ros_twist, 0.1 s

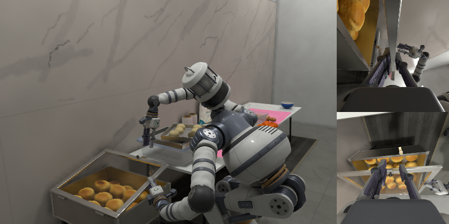R 547 71 565, 7 16 -98, -99 10 -5, 32. L 380 260 458, 81 -57 15, -1 24 97, 10. Camera -469 1243 1089, 58 -78 -22, -80 -60 -2

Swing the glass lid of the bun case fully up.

right_twist: {linear: {x: -0.008, y: -0.008, z: 0.001}, angular: {x: -0.04, y: 0.03, z: -0.01}}
right_gripper: {position: 0.032}
left_twist: {linear: {x: -0.005, y: 0.040, z: 0.107}, angular: {x: -0.50, y: 0.01, z: 0.08}}
left_gripper: {position: 0.000}
